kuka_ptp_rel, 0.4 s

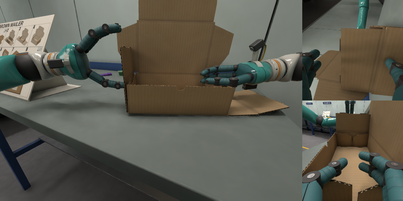R joints 56 48 -25 69 135 -76 0, 553 -133 78, -2 99 -15, 100 4 9, 20, tips 0 -18 145, 12 19 146, -12 19 146. L joints 47 47 -19 85 143 -63 -82, 529 110 133, 7 -99 9, -1 -9 -100, 122, tips 0 71 145, 12 -68 147, -12 -68 147. Torso joints 438. Base. Head 4 22. Camera 195 6 153, 93 6 -38, 6 -100 0

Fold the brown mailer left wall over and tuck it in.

R: GRIP(23.3)
L: PTP_REL {A1 -1.66, A2 -3.15, A3 3.12, A4 -1.47, A5 0.12, A6 -1.90, A7 -1.38}
L: GRIP(119.0)
L: SET_thumb({thumb_x 0.0, thumb_y -1.1, thumb_z -0.3})
